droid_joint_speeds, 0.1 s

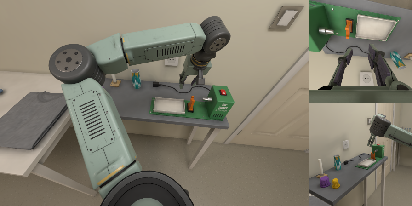R joints -30 113 73 112 84 93 101, 667 -225 181, 37 -2 -93, 11 99 2, 44. Torso joints 592. Base. Head -8 46. Camera 235 -11 523, 69 -10 -72, -14 -99 0

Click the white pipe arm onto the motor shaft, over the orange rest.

[-0.37, 0.04, -0.08, -0.14, 0.05, 0.08, 0.19, 0.63, 0.000, 0.000, 0.000, 0.00, 0.00, 0.00]
